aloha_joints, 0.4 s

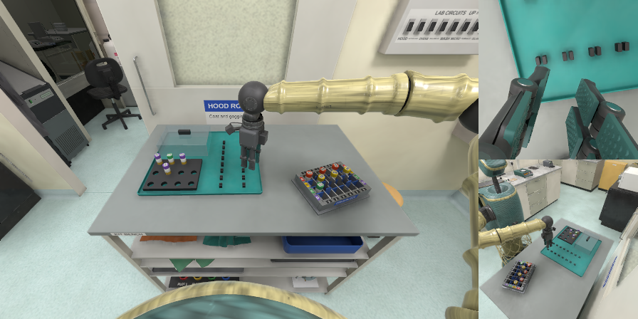R joints 110 24 79 111 106 82 9, 616 66 119, 1 0 -100, 97 -25 0, 29. Torso joints 559. Head 11 42. Camera 133 15 555, 73 14 -66, 19 -98 0
[1.925, 0.427, 1.387, 1.946, 1.855, 1.425, 0.152, 0.26, 0.559, 0.187, 0.726]

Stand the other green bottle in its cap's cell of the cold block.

[1.909, 0.233, 1.407, 1.787, 1.867, 1.415, 0.190, 0.26, 0.558, 0.188, 0.726]
